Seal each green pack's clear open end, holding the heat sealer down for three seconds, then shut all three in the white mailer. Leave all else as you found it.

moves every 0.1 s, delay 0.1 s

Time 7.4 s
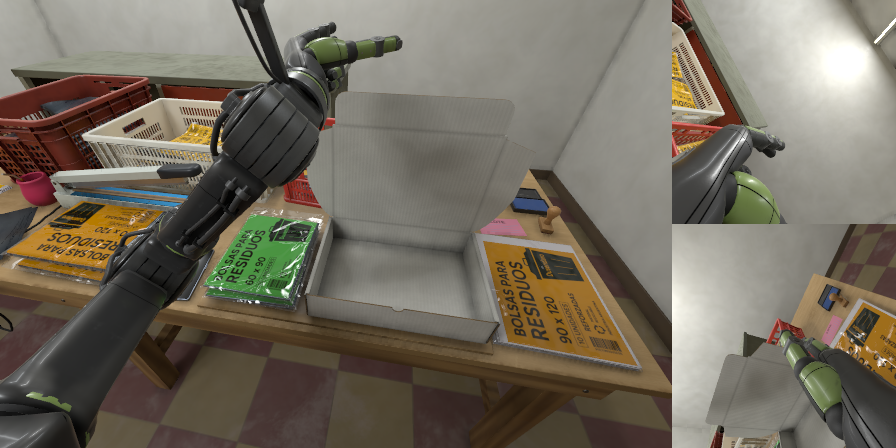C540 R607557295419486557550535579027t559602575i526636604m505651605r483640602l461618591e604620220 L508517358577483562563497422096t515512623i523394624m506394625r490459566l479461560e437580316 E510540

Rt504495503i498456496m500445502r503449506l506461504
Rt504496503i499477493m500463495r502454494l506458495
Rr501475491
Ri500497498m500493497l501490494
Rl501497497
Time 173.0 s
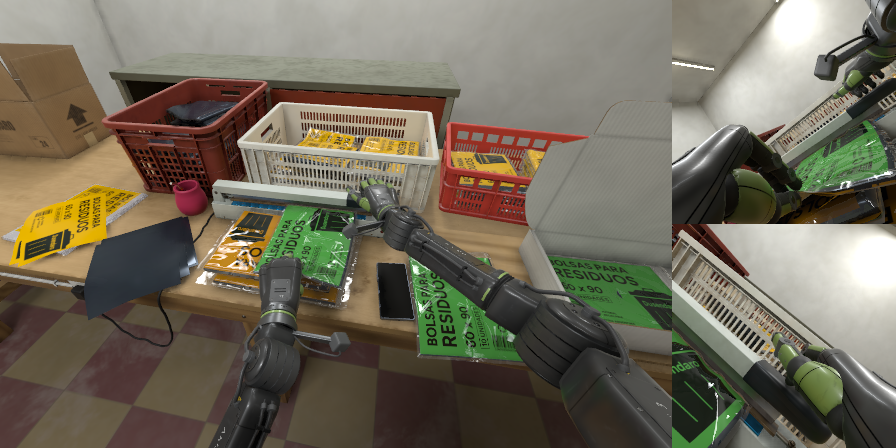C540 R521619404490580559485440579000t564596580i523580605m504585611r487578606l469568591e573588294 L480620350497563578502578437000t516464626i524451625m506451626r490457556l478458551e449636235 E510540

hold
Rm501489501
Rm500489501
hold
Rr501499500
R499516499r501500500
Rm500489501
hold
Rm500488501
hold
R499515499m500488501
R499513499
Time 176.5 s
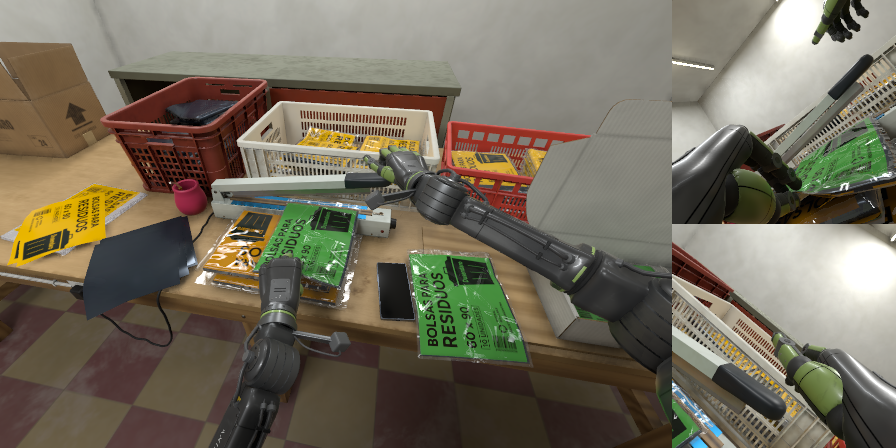C540 R530592390489580559486440579000t564596580i523580605m504584611r487578606l469568591e595574290 L480620350497563578502578437000t514463626i525450626m506450627r490457556l478458551e449636234 E510540

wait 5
R506499494501501500500 L499492500501501500500e489500508
R515500489501502500500 L498482500502502499500e476499518
R527501482502503500500 L497469501503504499500e462497531
R536501475503505500500 L497460502504505500500e460494538
R542502471503506500500 L496453503504506500500e469492539
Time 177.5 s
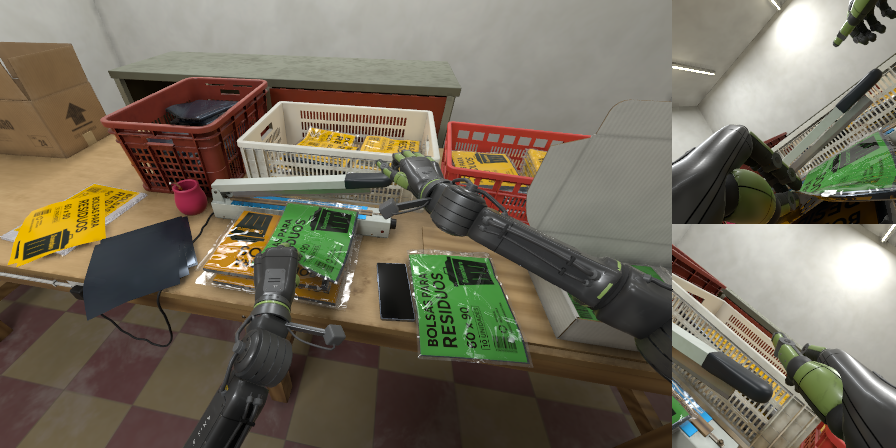C541 R538592385491578561488438578000t564596580i523580605m504584611r487578606l469568591e601575285 L479611350501561580500580439000t514463626i524451625m506450627r490457556l478458551e439635241 E510540

R545502469503506500500 L496449504504508500500e477490539
R546502469503506499500 L498448506503509500500e480486544
R545503469503506499500 L500447509502509500500e481481551
R545502470503506500500 L501447513500510500500e483474556
R545503469502506500500 L502446515499511500500e484468557
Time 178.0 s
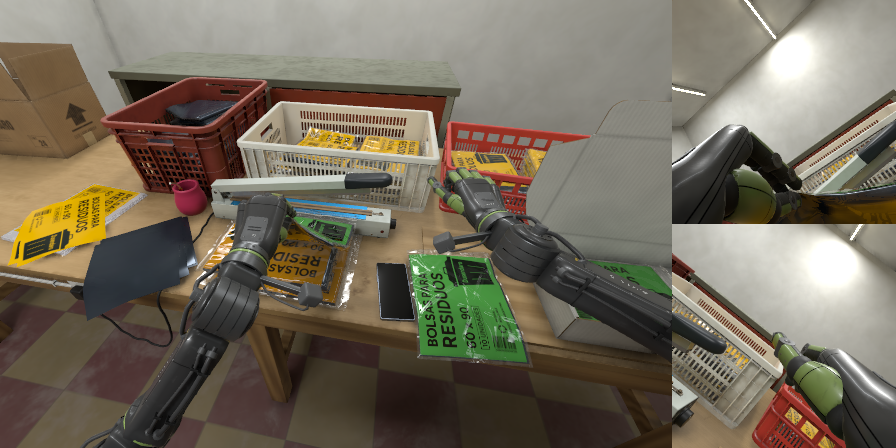C540 R563594369499575567497433574000t564596580i523580605m504584611r487578606l469568591e618579267 L479584355513557581491582444000t516464626i525451626m506451626r490457556l478458551e426628265 E510540

R545502469502506500500 L504447515499512500500e487464554
R545502469503506500500 L505447515499512500500e490461549
R544502470503506500500 L512453511499513500500
R545502470503506500500 L520458507500515500500
R543503470503505500500 L530467501499517501500
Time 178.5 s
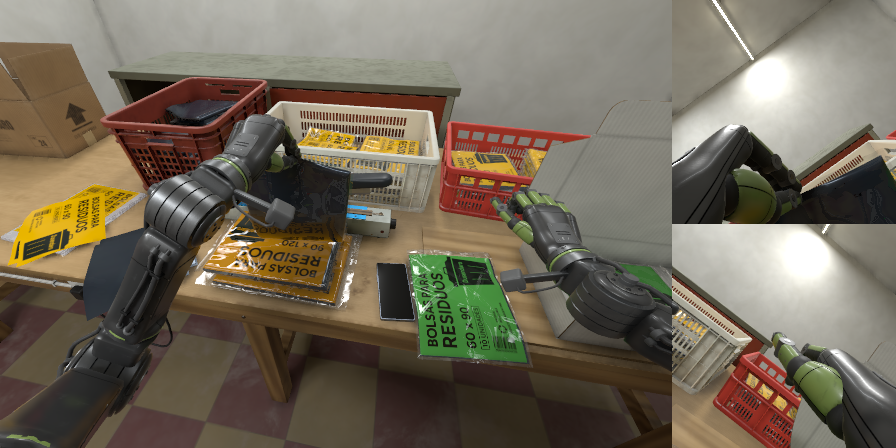C540 R588595353506571570506430571000t564596580i523580605m504584611r487578606l469568591e631576243 L484557363531559575478581445000t517462625i523454624m506451626r490457556l478458551e420609292 E510540

R541502472503505499500 L538472497499518501500
R532501478502505499500 L543476495500519500500
R521501485501503500500 L543477496500519500500
R510500492 L542480497499518501500
L538482496499517500500
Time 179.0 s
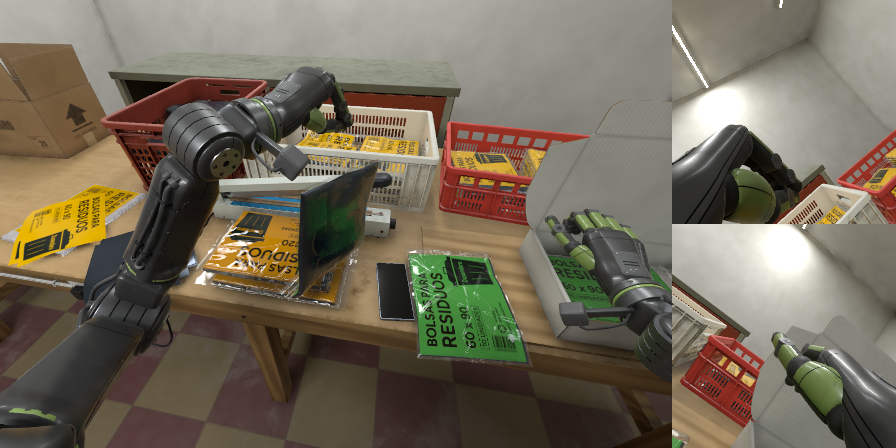C540 R606597342512568572511427567000t564596580i523580605m504584611r487578606l469568591e635569225 L506543362553561560460580455000t515460625i524453625m506454625r490457556l478458551e426595306 E510540

L528486496499513500500
R499499499 L517490497500508500500t500496499i500498500m501497500r500501503l501501503
L508494498500504500500r500502505l501502505
Lt500495499r500502506
Li499501500l500501503
